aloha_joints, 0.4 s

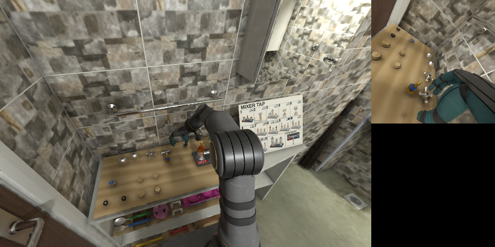R joints 2 20 -9 98 46 60 -95, 502 33 141, -1 0 -100, 46 89 0, 42, tips 12 12 104, 20 67 105, 5 67 105. Torso joints 424. Camera 22 136 668, 75 -21 -63, -27 -96 0
[0.031, 0.345, -0.159, 1.702, 0.796, 1.047, -1.662, 0.52, 0.012, 0.012, 0.104, 0.020, 0.067, 0.105, 0.005, 0.067, 0.105, 0.424]

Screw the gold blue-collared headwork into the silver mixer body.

[-0.006, 0.540, -0.065, 1.516, 0.757, 1.164, -1.831, 0.52, 0.012, 0.012, 0.105, 0.020, 0.067, 0.105, 0.005, 0.067, 0.106, 0.424]
